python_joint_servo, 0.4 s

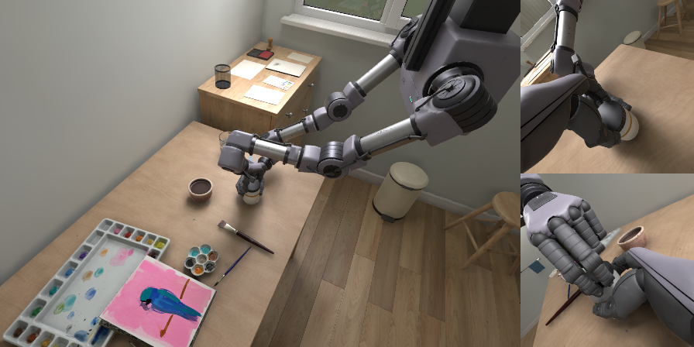R joints 33 -13 27 82 -51 -37, 519 129 48, -24 92 -31, 97 25 0, 53, tips 16 13 124, 23 80 125, 5 82 125, -12 43 56, -28 41 51. L joints 36 -7 58 30 -107 -106, 519 126 89, -1 0 -100, 44 90 0, 56, tips 13 -12 124, 24 -83 126, 5 -83 125, -11 -40 63, -27 -37 57. Torso joints 517. Base. Camera 410 861 902, 8 -70 -71, -98 -18 7
right.servo_j([0.570, -0.229, 0.476, 1.437, -0.883, -0.640])
right.gripper.move(0.053)
right.move_thumb(0.016, 0.013, 0.124)
right.move_index(0.023, 0.080, 0.125)
right.move_middle(0.005, 0.082, 0.125)
right.move_ring(-0.012, 0.043, 0.056)
right.move_little(-0.028, 0.041, 0.051)
left.servo_j([0.624, -0.114, 1.012, 0.525, -1.864, -1.848])
left.gripper.move(0.056)
left.move_thumb(0.013, -0.012, 0.124)
left.move_index(0.024, -0.083, 0.126)
left.move_middle(0.005, -0.083, 0.125)
left.move_ring(-0.011, -0.040, 0.063)
left.move_little(-0.027, -0.037, 0.057)
torso.move(0.517)
base.move(0.000, 0.000, 0.000)

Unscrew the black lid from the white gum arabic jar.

right.servo_j([0.567, -0.230, 0.479, 1.436, -0.881, -0.639])
right.gripper.move(0.039)
right.move_thumb(0.020, 0.056, 0.111)
right.move_index(0.022, 0.056, 0.121)
right.move_middle(0.005, 0.057, 0.118)
right.move_ring(-0.012, 0.042, 0.056)
left.servo_j([0.310, -0.123, 1.500, 0.458, -1.514, -1.077])
left.gripper.move(0.041)
left.move_thumb(0.017, -0.040, 0.118)
left.move_index(0.022, -0.067, 0.123)
left.move_middle(0.005, -0.068, 0.122)
left.move_ring(-0.011, -0.040, 0.060)
left.move_little(-0.027, -0.037, 0.055)
